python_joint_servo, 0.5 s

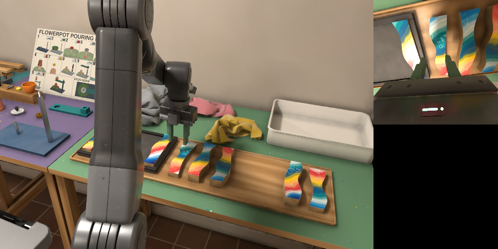R joints -16 32 89 0 59 17, 528 64 88, 0 0 -100, -2 -100 0, 42. Torso joints 420. Base. Camera -263 -277 655, 80 32 -51, 38 -92 2
arm.servo_j([-0.274, 0.558, 1.560, 0.002, 1.022, 0.292])
arm.gripper.move(0.042)
torso.move(0.420)
base.move(0.000, 0.000, 0.000)

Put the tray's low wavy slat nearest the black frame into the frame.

arm.servo_j([-0.240, 0.561, 1.569, 0.002, 1.011, 0.275])
